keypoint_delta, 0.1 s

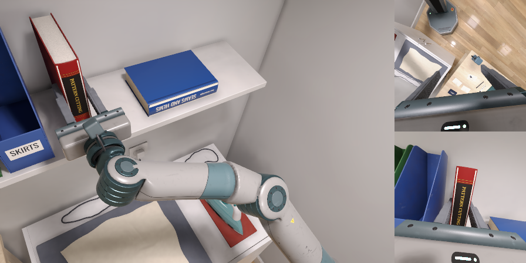R -213 478 472, -54 0 84, 84 0 54, 45. L -132 652 -200, 0 100 0, -22 0 -97, 128. Camera 2132, 10 78 62, 99 -13 0

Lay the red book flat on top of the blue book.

R509482500509500505492500494 L500500500500500500500500500
